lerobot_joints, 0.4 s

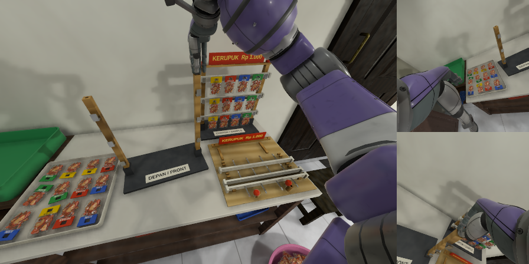R joints 123 50 -56 97 60 -109 55, 566 -284 1154, 1 0 -100, 92 -39 0, 0, tips 14 42 123, 21 51 125, 4 48 125, -12 47 122. L joints 24 85 54 130 95 -101 37, 355 343 1140, 0 0 -100, -100 0 0, 96, tips 15 12 123, 21 -106 124, 4 -106 125, -13 -107 122. Torso joints 386. Base. Head -32 40. Camera 171 -45 1275, 65 -41 -64, -53 -85 0
{"right_j1.pos": 123.0, "right_j2.pos": 49.9, "right_j3.pos": -56.1, "right_j4.pos": 96.6, "right_j5.pos": 60.0, "right_j6.pos": -108.5, "right_j7.pos": 55.1, "right_grip.pos": 0, "right_thumb_x.pos": 14.5, "right_thumb_y.pos": 41.8, "right_thumb_z.pos": 123.5, "right_index_x.pos": 20.8, "right_index_y.pos": 50.5, "right_index_z.pos": 125.4, "right_middle_x.pos": 3.7, "right_middle_y.pos": 48.1, "right_middle_z.pos": 124.6, "right_ring_x.pos": -12.4, "right_ring_y.pos": 46.8, "right_ring_z.pos": 121.8, "left_j1.pos": 23.8, "left_j2.pos": 85.4, "left_j3.pos": 54.0, "left_j4.pos": 130.2, "left_j5.pos": 94.7, "left_j6.pos": -100.6, "left_j7.pos": 37.1, "left_grip.pos": 100, "left_thumb_x.pos": 15.0, "left_thumb_y.pos": 12.0, "left_thumb_z.pos": 123.1, "left_index_x.pos": 21.1, "left_index_y.pos": -105.7, "left_index_z.pos": 124.2, "left_middle_x.pos": 4.0, "left_middle_y.pos": -106.2, "left_middle_z.pos": 125.3, "left_ring_x.pos": -12.5, "left_ring_y.pos": -106.9, "left_ring_z.pos": 121.5, "t1.pos": 386.0, "forward.pos": 0.0, "left.pos": 0.0, "turn_left.pos": 0.0, "pan.pos": -32.2, "tilt.pos": 40.0}

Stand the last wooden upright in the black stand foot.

{"right_j1.pos": 120.9, "right_j2.pos": 50.7, "right_j3.pos": -56.5, "right_j4.pos": 98.0, "right_j5.pos": 59.6, "right_j6.pos": -107.4, "right_j7.pos": 56.0, "right_grip.pos": 0, "right_thumb_x.pos": 15.6, "right_thumb_y.pos": 47.5, "right_thumb_z.pos": 121.7, "right_index_x.pos": 20.1, "right_index_y.pos": 43.1, "right_index_z.pos": 122.5, "right_middle_x.pos": 3.9, "right_middle_y.pos": 46.6, "right_middle_z.pos": 124.0, "right_ring_x.pos": -12.4, "right_ring_y.pos": 46.7, "right_ring_z.pos": 121.8, "left_j1.pos": 23.7, "left_j2.pos": 85.8, "left_j3.pos": 53.8, "left_j4.pos": 130.0, "left_j5.pos": 94.7, "left_j6.pos": -100.3, "left_j7.pos": 37.2, "left_grip.pos": 100, "left_thumb_x.pos": 15.0, "left_thumb_y.pos": 12.0, "left_thumb_z.pos": 123.1, "left_index_x.pos": 21.1, "left_index_y.pos": -105.7, "left_index_z.pos": 124.2, "left_middle_x.pos": 4.0, "left_middle_y.pos": -106.2, "left_middle_z.pos": 125.3, "left_ring_x.pos": -12.5, "left_ring_y.pos": -106.9, "left_ring_z.pos": 121.5, "t1.pos": 385.6, "forward.pos": 0.0, "left.pos": 0.2, "turn_left.pos": 0.0, "pan.pos": -32.2, "tilt.pos": 40.0}
